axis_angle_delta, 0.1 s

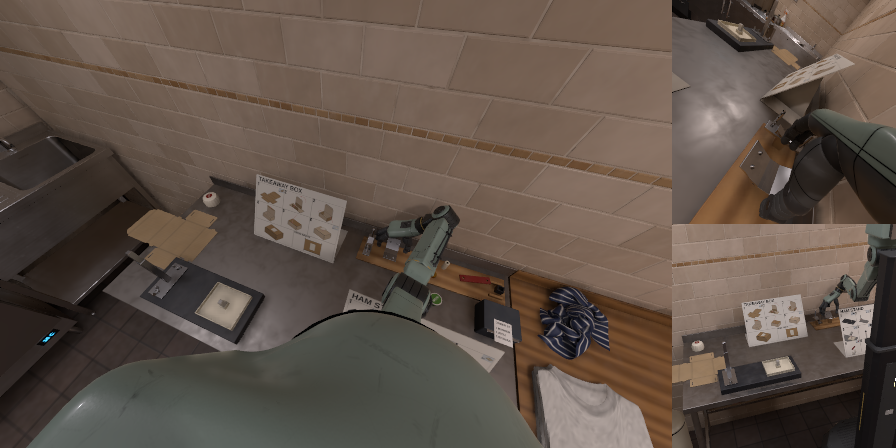R 653 12 93, -1 3 -100, -5 100 3, 92, tips 20 1 149, 30 111 150, 8 112 150, -13 49 80. Base. Head 24 53. Camera 98 30 913, 55 24 -80, 41 -91 0

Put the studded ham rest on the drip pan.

position: -0.1 0.0 -1.7; rotation: 0.12 0.12 -0.99 0.2; gripper: 8.2; thumb: 0.0 0.5 0.0; index: 0.0 -0.5 0.0; middle: 0.0 -0.5 0.0; ring: 0.0 0.0 0.0
base: 0.0 0.0 0.0
